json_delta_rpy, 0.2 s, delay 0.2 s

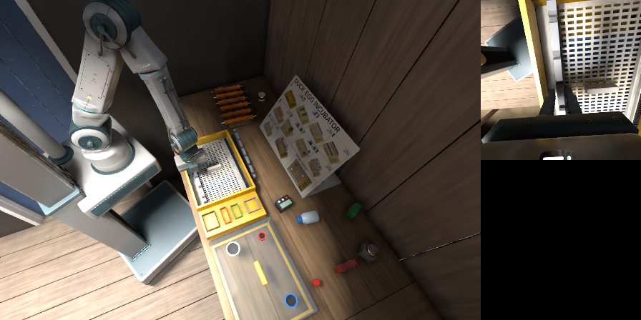R 249 -247 63, 0 0 -100, 91 -42 0, 21. Base. Camera 24 -708 881, 40 38 -83, 69 -73 0

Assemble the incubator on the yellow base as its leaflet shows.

{"arm": {"position": {"x": 0.0, "y": -0.1, "z": 8.9}, "grip": 0.18}}
